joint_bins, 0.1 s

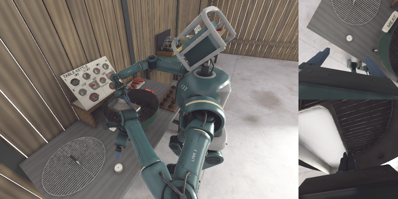R joints 96 16 -106 59 -55 93 61, 506 -84 238, -40 16 -90, -36 -93 0, 3. L joints 97 78 -86 130 -95 87 -128, 390 304 300, 30 0 -95, -1 -100 0, 110. Torso joints 387. Base. Camera 150 637 856, 21 -77 -61, -98 -21 -7

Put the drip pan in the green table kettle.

128 129 128 130 128 127 129 0 128 128 128 128 128 128 128 255 128 128 128 128
